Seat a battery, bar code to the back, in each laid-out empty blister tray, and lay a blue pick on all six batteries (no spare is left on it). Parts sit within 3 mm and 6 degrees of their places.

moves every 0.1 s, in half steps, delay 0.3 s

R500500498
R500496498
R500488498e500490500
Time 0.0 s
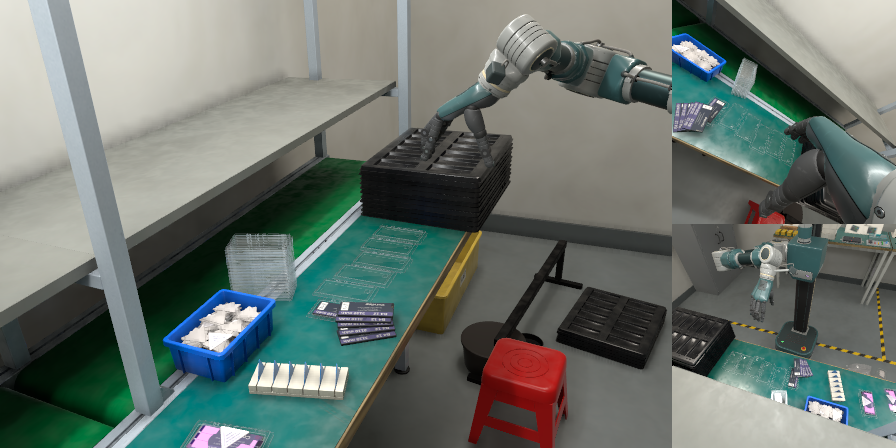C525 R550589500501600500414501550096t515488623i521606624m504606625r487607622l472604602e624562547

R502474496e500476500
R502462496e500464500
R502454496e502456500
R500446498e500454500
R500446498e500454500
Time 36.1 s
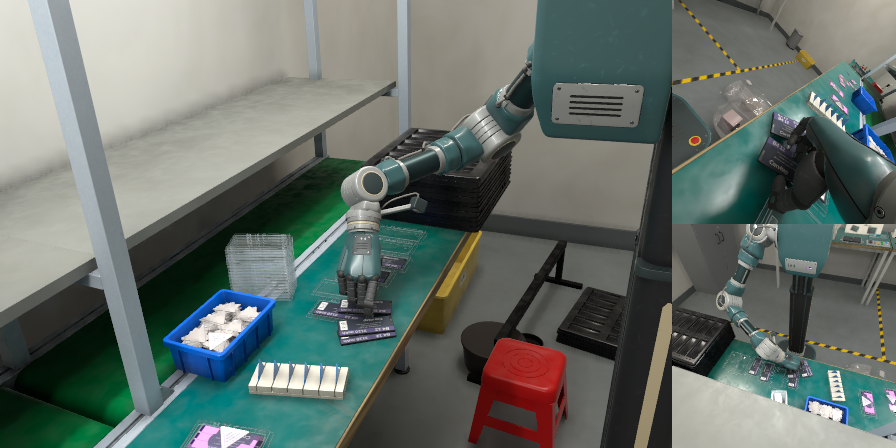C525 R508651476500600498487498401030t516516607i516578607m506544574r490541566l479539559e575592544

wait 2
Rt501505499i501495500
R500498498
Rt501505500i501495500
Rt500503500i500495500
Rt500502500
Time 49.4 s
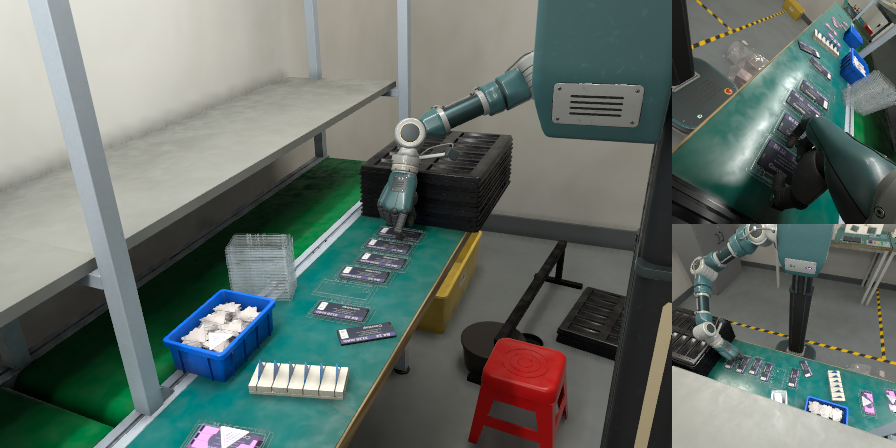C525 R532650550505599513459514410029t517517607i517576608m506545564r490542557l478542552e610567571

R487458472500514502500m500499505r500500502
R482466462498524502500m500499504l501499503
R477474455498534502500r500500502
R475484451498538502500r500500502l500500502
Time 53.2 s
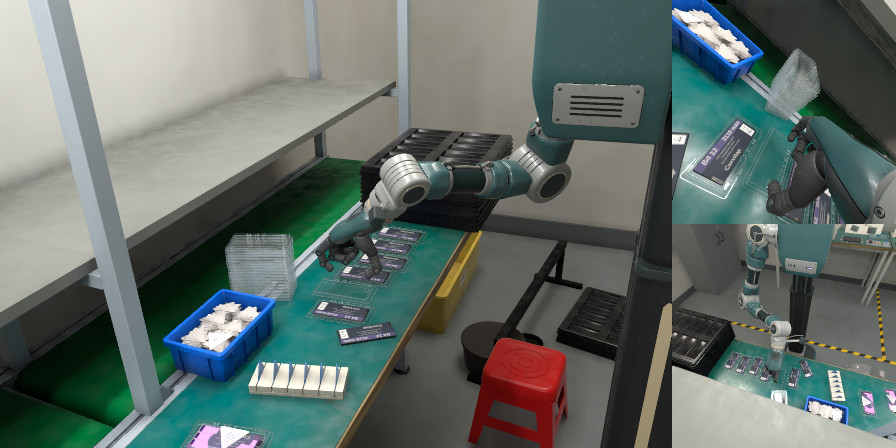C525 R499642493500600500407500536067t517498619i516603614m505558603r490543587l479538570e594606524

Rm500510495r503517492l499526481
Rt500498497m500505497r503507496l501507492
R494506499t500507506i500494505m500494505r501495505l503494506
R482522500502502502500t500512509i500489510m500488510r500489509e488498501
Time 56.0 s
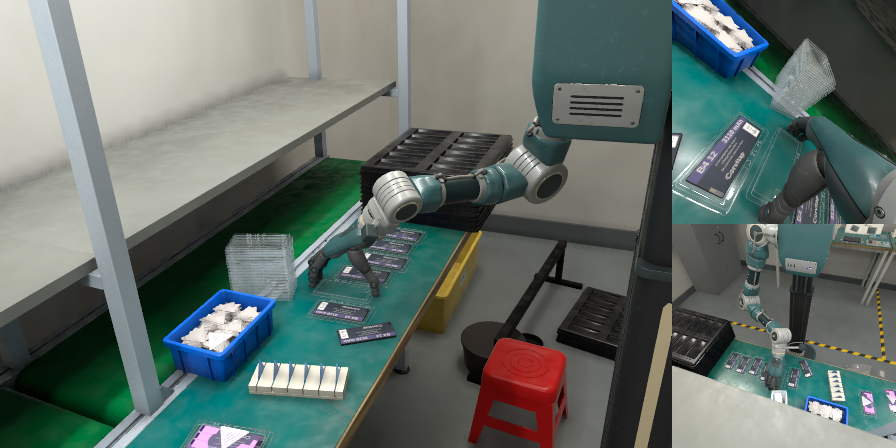C525 R496650493499600501407499536096t515483620i521612620m504613622r488611620l472606601e593606523

hold
hold
hold
R500500498r500498500
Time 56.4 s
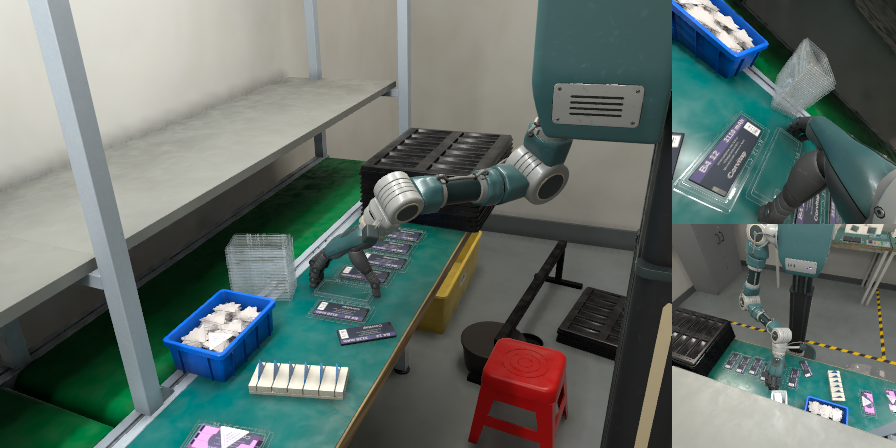C525 R496650493499600501407499537096t515483620i521612620m504613622r488611620l472605601e593607522

Rr500499500
Rt500499500i500501500m500501500r500501500l500501500
Rt500498499i500502499m500502499r500502500l500502499
R500498498500498500500i500502498m500502498r500502499
Rt500498499i500501499l500503498
R500496498t500498499m500502499r500504497l501504497
R502494498t500497499i500501500r500505496
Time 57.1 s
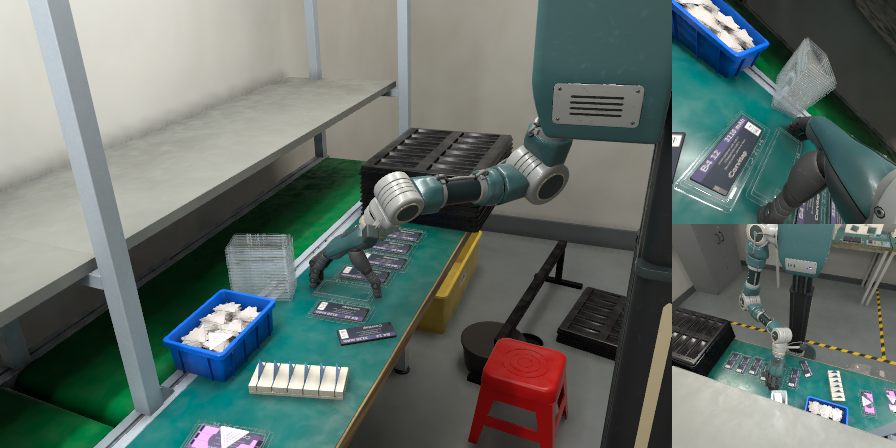C525 R496650493500600501407499536096t515481619i521613619m504614621r488613620l472606601e593607522

R502486498l500505496
R502478498500502500500i500501499
R503464494
R505454488i500501500
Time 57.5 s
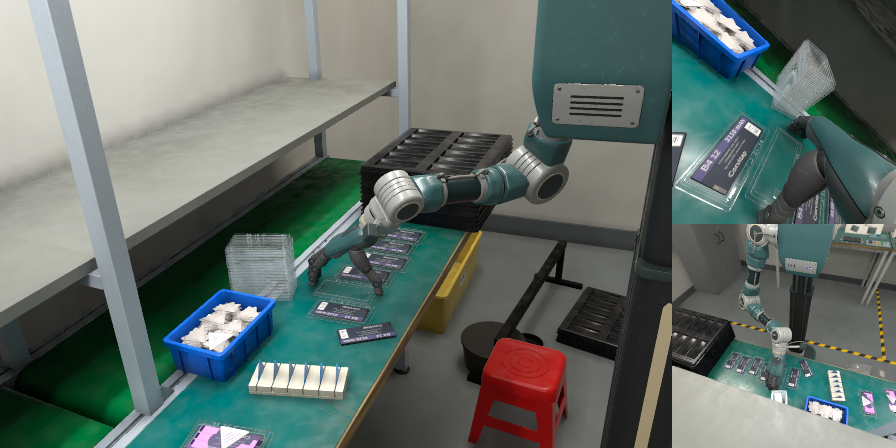C525 R497648493500600501407499536096t515478618i521615619m504616620r488617616l473611598e593607523

R510454483r500499500
R514466479
R512482483
hold
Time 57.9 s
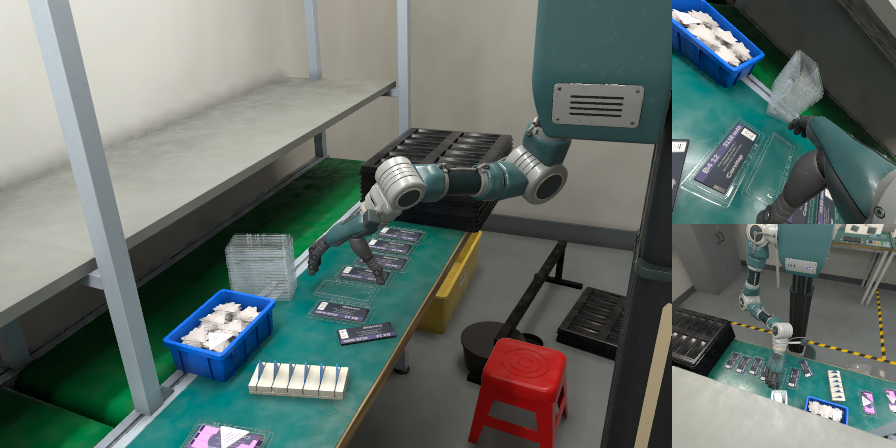C525 R497640491499600500407499537096t515478618i521616618m504616620r488618615l472614595e592607522

hold
hold
hold
hold
Ri499499501m500494501r500499501
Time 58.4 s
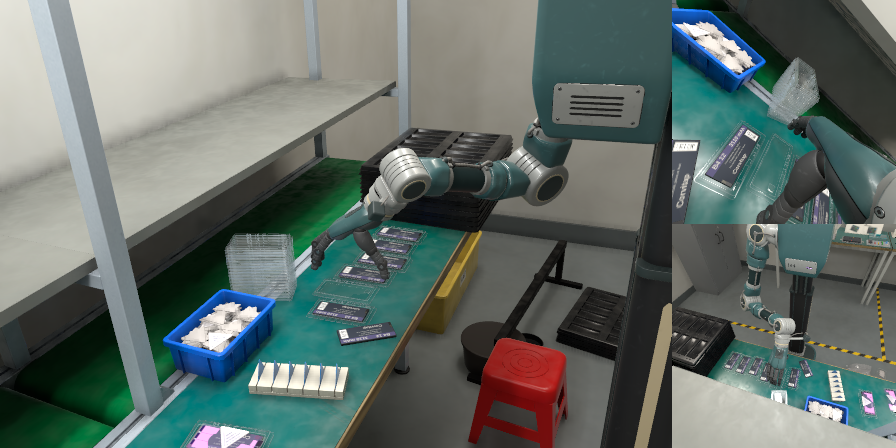C525 R499638489500600500407499537096t515478618i521616618m504616620r488617615l472614595e592607521

Rt499504503i497496503m500468499r499482503l500492505
Rt500508505i496492505m501442482r500442493l503462511
Rt500509505i496491504m502441463r502429463l506433493
Rm502464459r503452452l506439463
Rr502483465l504468456
Rl501494472
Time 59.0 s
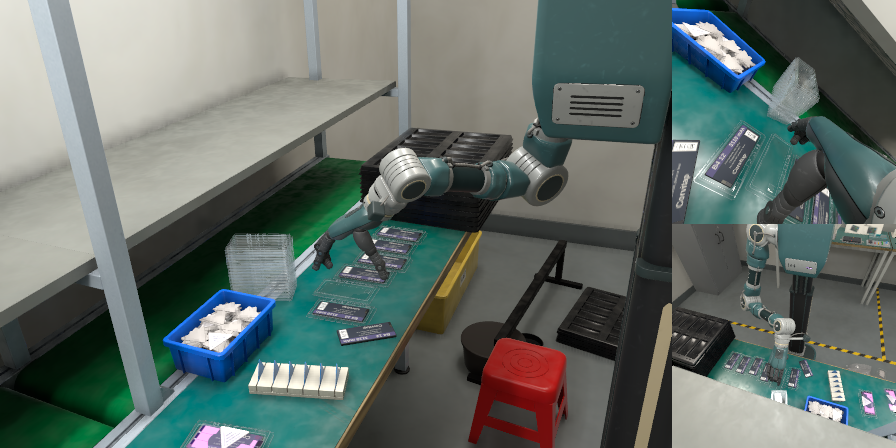C525 R499638489500600500407499537091t515483621i517611622m505567610r487572615l473586606e592607521

Rm500499497
Rr500500498
Rm500500499r500500498
Rr500500498
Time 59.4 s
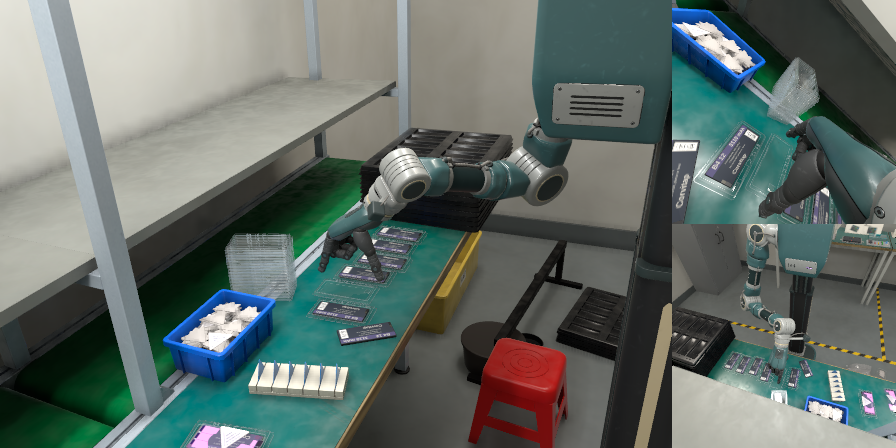C525 R499638489500600500407499537071t515487623i516604624m506544576r490540571l478539561e592607521

Rr500500498
R500496496t500508502i500497501r500500497
R505488487t500514502i500491501r500500498
R509482477502498500500t500515500i499488501
R511484471502490500500t500511496
R511492473500480500500t500509490i500496497
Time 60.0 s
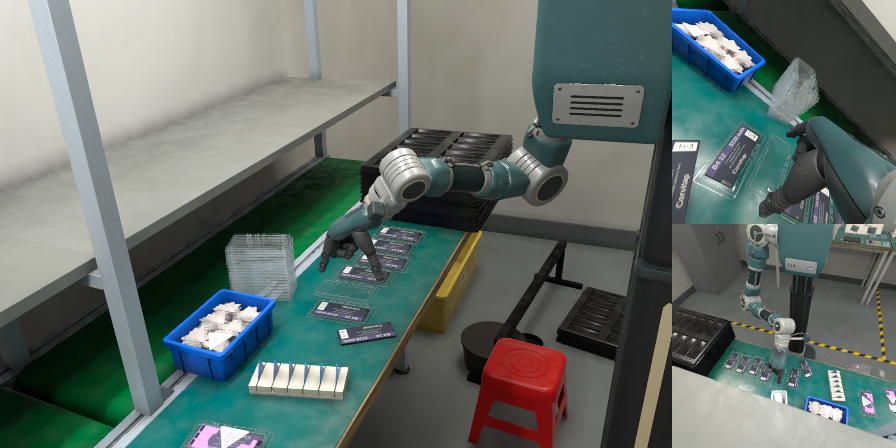C525 R499638489500600500407499537066t515492624i516601625m506543575r490540567l478539560e592607521

R510496477500468500500t500511484i500494490e501490530
R510500477500462500500t500506489i501489483e500488538
R509498477500462500500t500504492i501491485e498486538
R511498475500462500500t500503497i500501502m500500499r500500499l501500499
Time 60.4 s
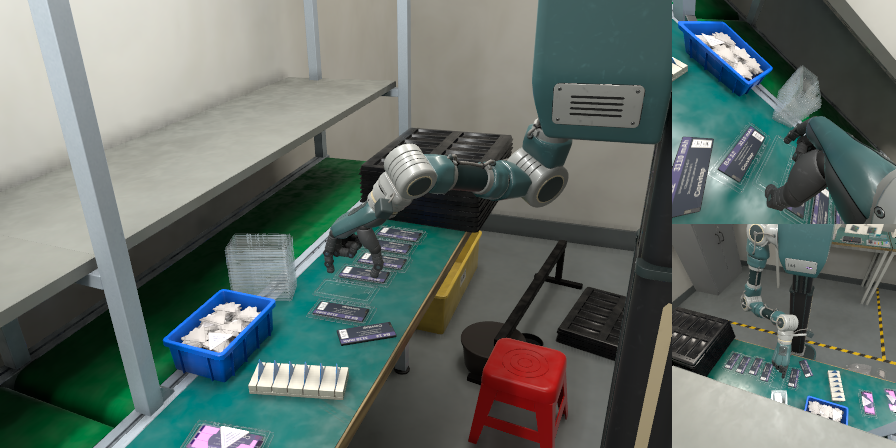C525 R501635484499600501404499528042t516509618i515589625m506543575r490540566l478539560e592607522

R511498475500460500500t500501498i500501499m500500499
R511500475500460500500t499500501i500498497
R509500477500462500500m500500498r500500498l500501498
R509500475498462500500t501500500i500500499m500500501r500500501l500500501
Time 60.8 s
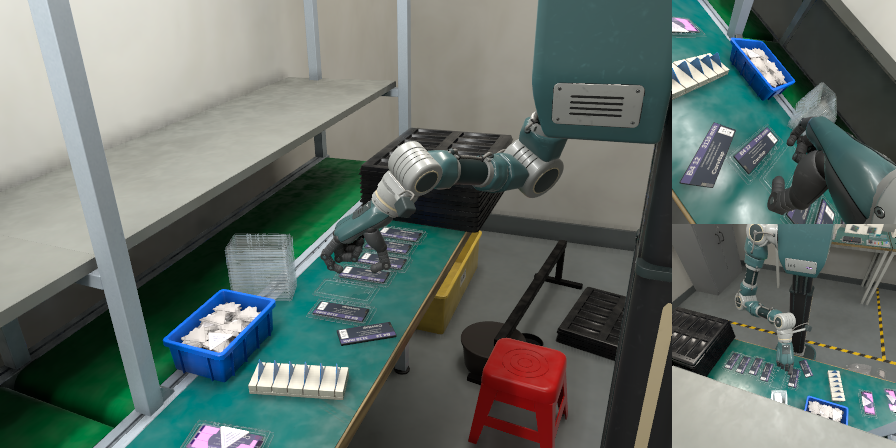C525 R503635480499600501400499501031t516516607i515581614m506544574r490540566l479539560e592604529

R511500475500460500500t501502499i500500501m500500499r500501500l500501500
R511500475500460498500t500499500i500501500m500500501r500500501l500500501
R511500475500462498500t500500499i500500498m500500501
R509500477500462500500
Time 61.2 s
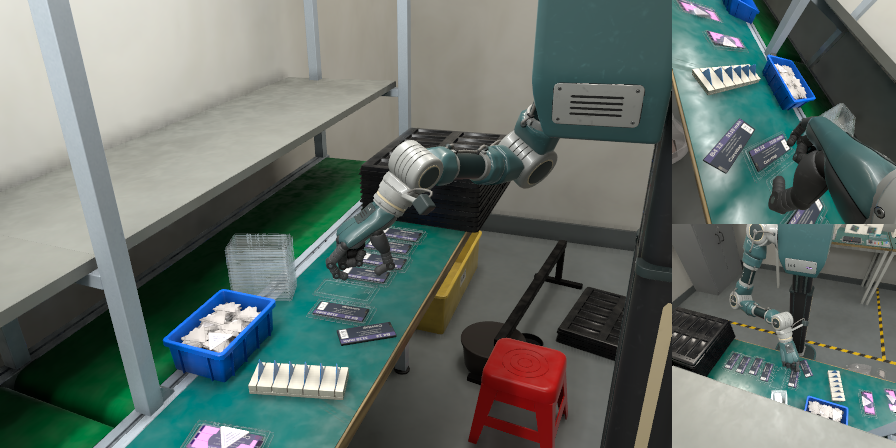C525 R505635475499600501404499473030t516516608i516578609m506543573r490540566l479539559e590601535

R510500477500460500500
R509498475498460500500
R511498475498462500500
R511500475500462500500
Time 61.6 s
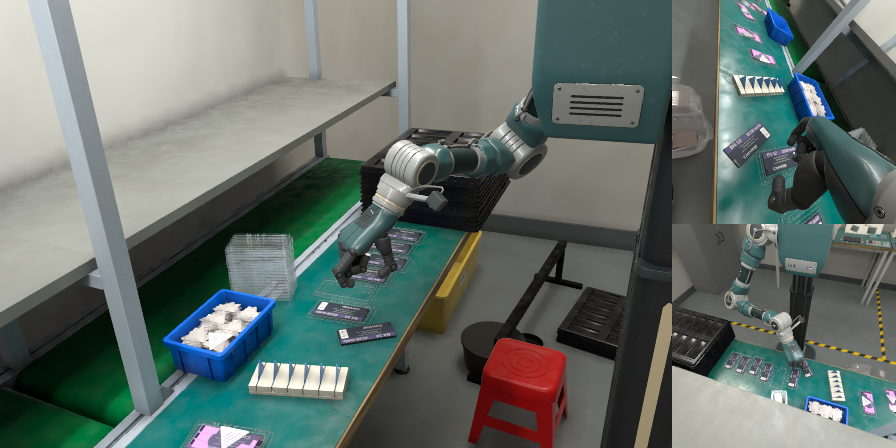C525 R507635471499600501415500448030t516516607i516578608m506543574r490540566l479539559e585597540

R511502475500462500500
R509502475500460500500
R509504477500460500500
R510508479500462498500
